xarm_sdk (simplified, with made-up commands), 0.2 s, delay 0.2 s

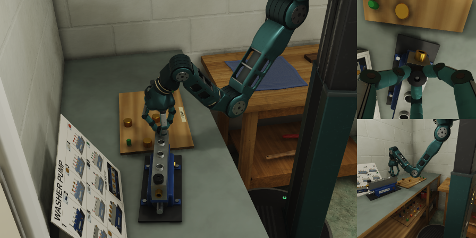R 474 201 154, 0 0 -100, -98 20 0, 22, tips 0 -18 151, 17 10 151, -17 10 151. Base. Camera 333 1253 934, 6 -82 -57, -100 -7 -2
arm.set_servo_cartesian([473.8, 201.2, 154.5, 180.0, 0.1, -101.7])
arm.set_gripper_position(126)
arm.move_thumb(0.0, -18.2, 150.6)
arm.move_index(17.2, 9.9, 150.6)
arm.move_middle(-17.1, 9.9, 150.9)
base.move(0.0, 0.0, 0.0)

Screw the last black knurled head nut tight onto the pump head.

arm.set_servo_cartesian([473.7, 201.3, 153.3, 180.1, 0.2, -118.0])
arm.set_gripper_position(106)
arm.move_thumb(0.0, 10.5, 132.7)
arm.move_index(-17.6, -10.9, 122.8)
arm.move_middle(18.7, -11.0, 122.1)
base.move(0.2, 0.0, 0.0)
